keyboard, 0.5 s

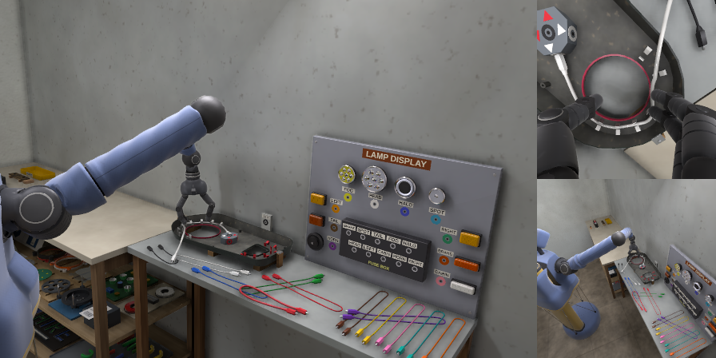R -277 742 1929, 7 100 1, -99 7 -8, 78, tips 0 -51 177, 15 49 178, -15 50 178. Base. Camera 832, 1 28 96, 100 -4 0

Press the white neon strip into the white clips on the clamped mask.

> a50 f3 s17 k2 q6 j13
